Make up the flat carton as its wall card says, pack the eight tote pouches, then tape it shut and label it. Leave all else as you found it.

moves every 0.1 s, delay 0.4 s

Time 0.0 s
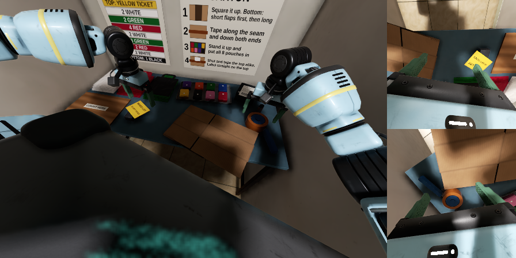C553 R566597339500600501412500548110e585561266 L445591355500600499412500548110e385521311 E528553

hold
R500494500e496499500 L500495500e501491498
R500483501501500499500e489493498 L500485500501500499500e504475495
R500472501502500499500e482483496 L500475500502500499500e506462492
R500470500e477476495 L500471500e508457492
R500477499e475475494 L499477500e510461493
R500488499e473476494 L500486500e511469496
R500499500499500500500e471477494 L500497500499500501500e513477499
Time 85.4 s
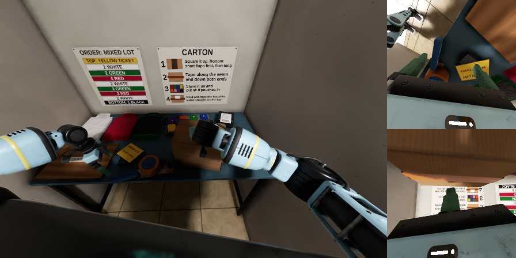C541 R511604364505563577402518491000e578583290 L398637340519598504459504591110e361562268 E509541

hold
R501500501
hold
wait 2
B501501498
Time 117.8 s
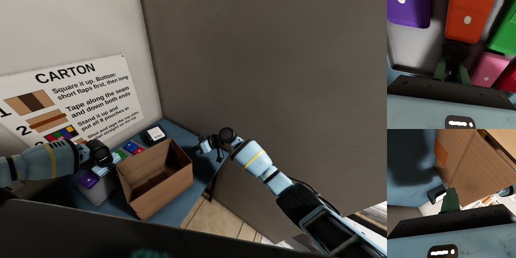C541 R492628352417555509462457418000e575601279 L400657336499600500551501586024e366567276 E509541

L512437499498479499500
L517443498498478500500e500486504
L525452497498478500500
L536464496498478499500
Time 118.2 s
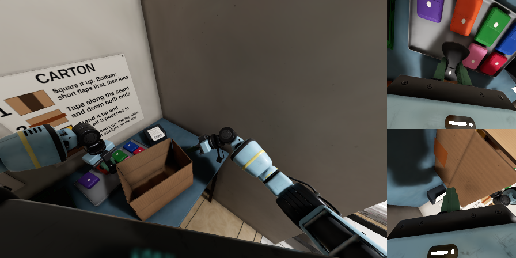C541 R492628352417555510462457418000e575601279 L402631336500600499535501594024e362559272 E509541

L545475494498477499500
L555487493497477499500
L562495492497478499500
L566499491498478500500e528506536
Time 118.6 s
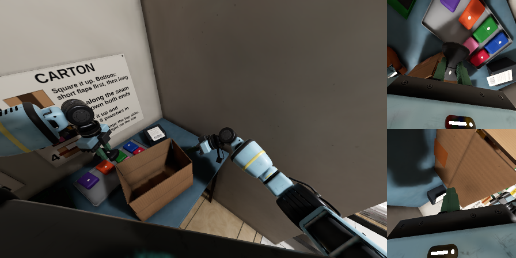C541 R492628352417555510462457418000e575601279 L413609334501600497502503600024e363554275 E509541

L566501491498477500500e532505537
L565502492498477499500e536506536
L562508492498479499500
L553518497499484499500
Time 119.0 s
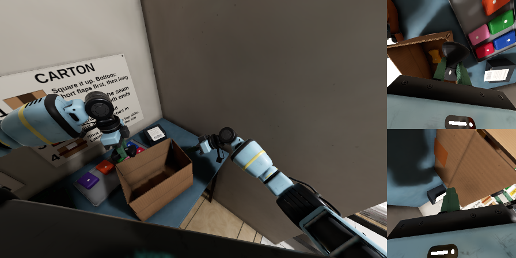C541 R492628352417555510462457418000e575601279 L438606330503600495470506595024e373557288 E509541

L543532501499489500500
L532547506499494500500
L525556509
L518559509
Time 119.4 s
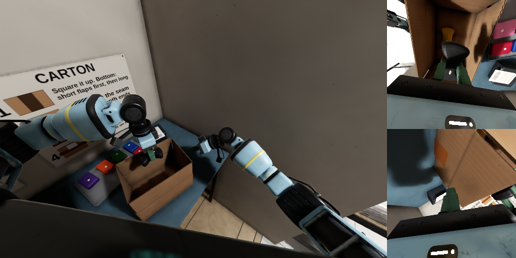C541 R492628352417555510462458418000e575601279 L463610327505600494444508582024e389561303 E509541

L515558507e518524501
L509556503e514522498
L504553500e510522495
L501545498
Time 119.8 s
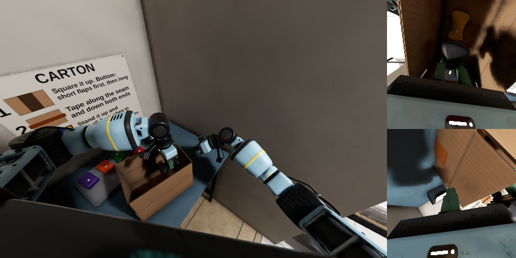C541 R492628352417555510462457418000e575601279 L476632330505600492439509579024e400573307 E509541

L500532499
L499517500
hold
L500500500
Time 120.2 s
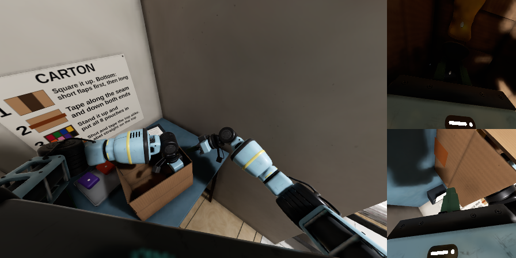C541 R492628352417555510462457418000e575601279 L479654331505600492439509579024e406582305 E509541

hold
hold
L500500500501500500540
L500500500501500500540
L499500500500500500540
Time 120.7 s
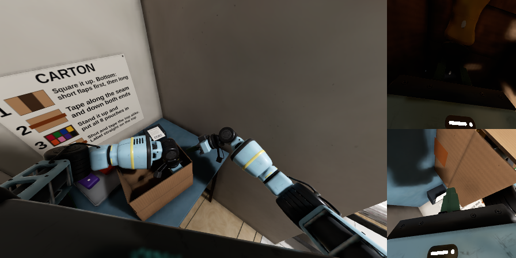C541 R492628352417555510462458418000e575601279 L479658331505600493439509579024e407584305 E509541

L499500500499500500527
hold
hold
L500493501
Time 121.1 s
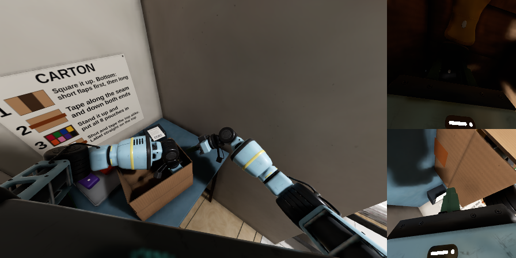C541 R492628352417555510462457418000e575601279 L479658331505600494439508579055e407584305 E509541

L499469503
L497444505
L494433504e486468507
L492433501500500500500e486467506
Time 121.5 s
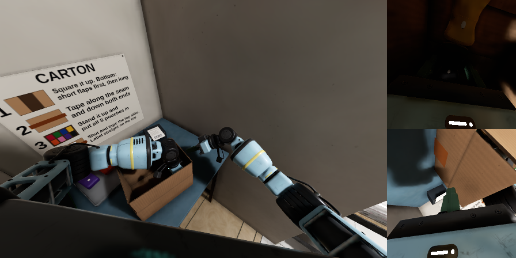C541 R492628352417555510462457418000e575601279 L479657331505600493439509579068e406584305 E509541

L491434498e487469503
L489435497500501500503e487470501
L482444500501503501500
L471458504501507502500
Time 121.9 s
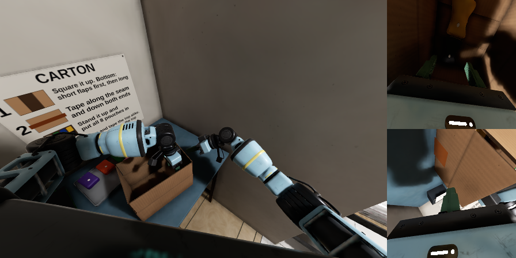C541 R492628352417555509462457418000e575601279 L476631332505600494439508579068e401571307 E509541

L455480511503513503500
L441498517506518504500
L434507519507520504500
L434508520507521504500
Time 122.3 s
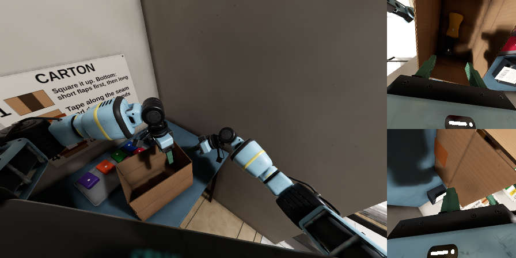C541 R492628352417555509462457418000e575601279 L468607332504600495444506582071e394560306 E509541

L437510520506521504500
L441515519505522504500e475495472
L450524517503524503500
L459532515500526502500
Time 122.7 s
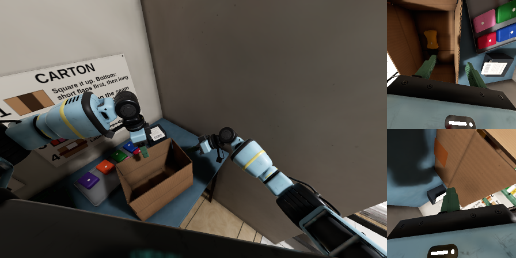C541 R492628352417555510462457418000e575601279 L442608340499600504469496595071e378558294 E509541

L468543513497529501500
L475549512496530500500
L480554510495530500500
L483550508495528500500
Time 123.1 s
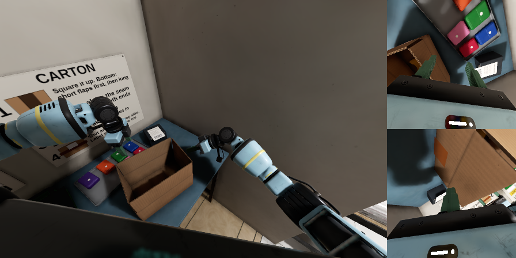C541 R492628353417555510462457418000e575601280 L420618348498600509503492600071e370558285 E509541

L490530505497517500500
L497510502499506500500
hold
hold
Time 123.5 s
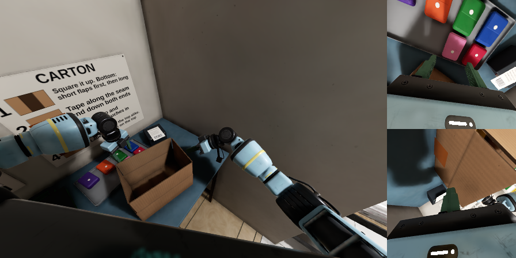C541 R492628352417555510462457418000e575601279 L410642353501600500548499588071e373565287 E509541

L501517502500501501500
L502534505e511511510
L501542503500501501500
L500537502
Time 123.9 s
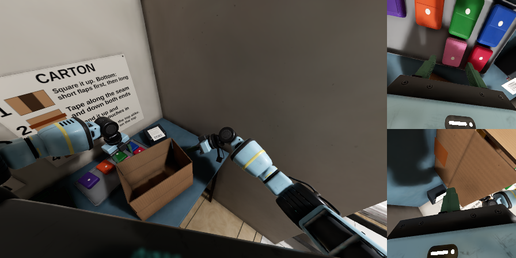C541 R492628353417555510462458418000e575601280 L410642353501600500549499587071e374566287 E509541

L500523500
hold
hold
L500500500500500500460
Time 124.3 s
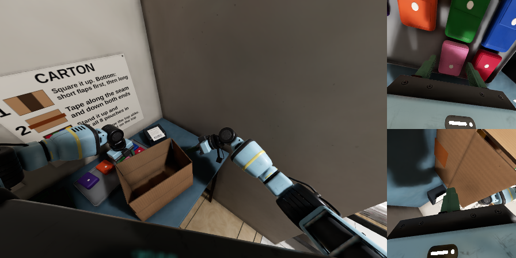C542 R492628352417555510462457418000e575601279 L410658354500600500551500586071e378572290 E509541

L500500500500500500460
L500500500500500500460
L500500500500500500473
hold
L500500500500500500497
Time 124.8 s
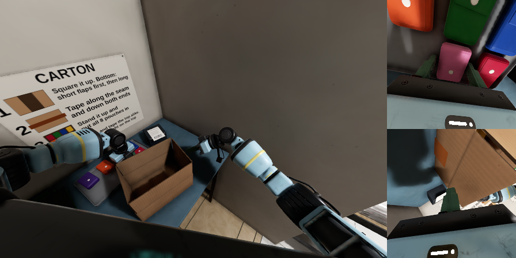C541 R492628352417555510462457418000e575601279 L411660354500600500551500586055e379573291 E509541

hold
hold
hold
hold
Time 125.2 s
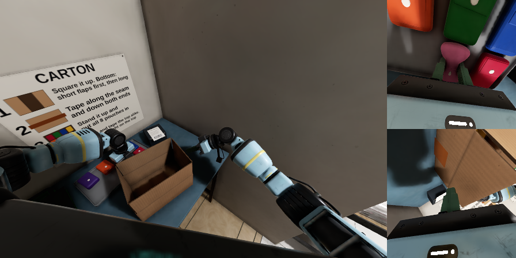C541 R492628352417555510462457418000e575601279 L411660354500600500551500586026e379573291 E509541

L501477499500499500500
L502453499500497500503
L507439497502490500500
L512439493504482500497
L516436492505476500500e487476490
L519436490505472500490e491477493
